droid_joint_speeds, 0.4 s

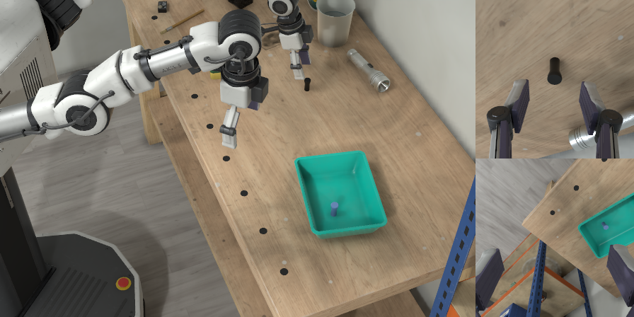R joints 118 -22 3 11 -112 24, 649 15 1291, 0 0 -100, 0 100 0, 96. L joints 130 46 85 -43 -29 1, 580 566 956, 26 3 -97, -9 100 0, 50. Torso joints 722. Camera 1069 -918 2363, -28 60 -75, 92 40 -2

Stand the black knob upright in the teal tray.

[-0.01, 0.00, -0.01, 0.00, -0.01, 0.00, 0.00, -0.22, -0.08, -0.12, 0.27, 0.12, -0.20, 0.54, 0.000]
